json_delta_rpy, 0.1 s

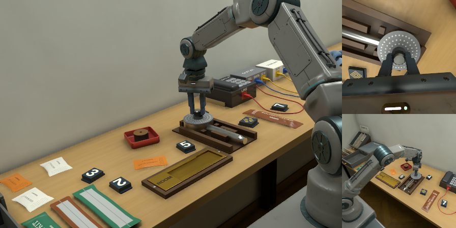R 663 -152 74, 1 -1 -100, 89 46 0, 27. Camera -254 667 571, 74 -56 -38, -63 -77 -8

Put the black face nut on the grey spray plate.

{"arm": {"position": {"x": 0.0, "y": 0.1, "z": 0.0}, "rotation": {"roll": 0.1, "pitch": -0.1, "yaw": -5.7}, "grip": 0.20}}
